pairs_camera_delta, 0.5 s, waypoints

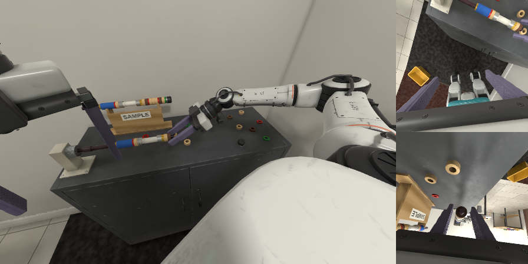R -106 21 549, -80 55 23, 22 64 -74, 48. L -214 73 233, 0 76 65, 72 -45 53, 128. Head -44 40. Camera 456, 0 -76 -65

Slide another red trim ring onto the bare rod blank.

R: position x=+5 y=-44 z=-24 rotation rx=+6.3 ry=-2.0 rz=-7.4 | L: position x=+0 y=+0 z=+0 | head pan=+0.1 tilt=+0.0
